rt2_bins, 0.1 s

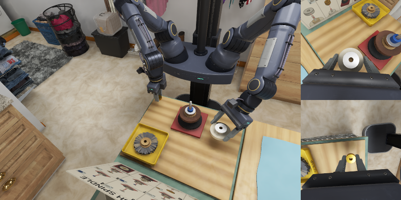R 458 -81 70, 0 0 -100, -100 0 0, 29. L 557 242 88, 41 -41 -82, -71 -71 0, 79. Base. Camera 1016 240 752, -56 -38 -74, -44 89 -12

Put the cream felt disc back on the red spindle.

0 128 128 128 128 128 128 253 125 118 143 128 128 128 98 128 128 128
